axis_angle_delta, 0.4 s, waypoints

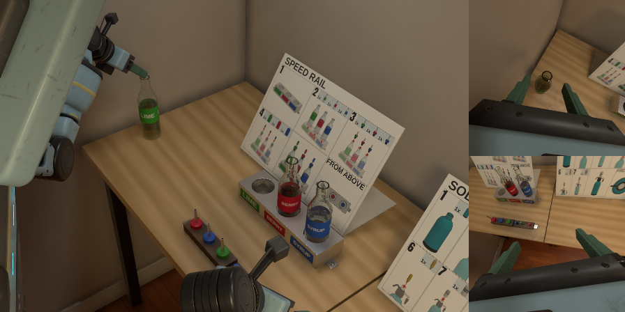R 443 -50 1071, 50 42 -76, 65 -76 0, 110. L 348 796 1003, 55 39 -74, 58 -82 0, 63. Base. Camera 247 -536 1794, 21 74 -64, 96 -28 0

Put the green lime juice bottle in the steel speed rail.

right position: 0.0 0.0 0.0
left position: 1.0 0.6 -1.7; gripper: 5.2
base: 0.0 0.0 0.0
